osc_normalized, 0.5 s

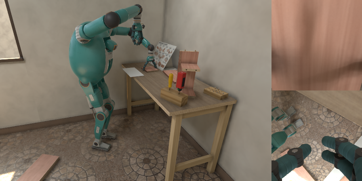R 395 -103 1131, -2 2 -100, 87 -50 -2, 15, tips 0 -17 146, 12 15 147, -12 14 146. L 454 404 777, -1 0 -100, -84 -54 0, 126, tips 0 78 144, 12 -76 145, -12 -76 146. Base. Camera 647 -1424 1325, -17 90 -41, 98 19 1

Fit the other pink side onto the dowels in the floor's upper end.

[0.000, 0.000, 0.000, 0.000, 0.000, 0.000, 0.77, 0.000, 0.000, 0.000, 0.000, 0.000, 0.000, 0.000, 0.000, 0.000, 0.162, -0.396, 0.000, 0.000, 0.000, 0.000, -0.93, 0.000, 0.000, 0.000, 0.000, 0.000, 0.000, 0.000, 0.000, 0.000, 0.000, 0.000, 0.000]
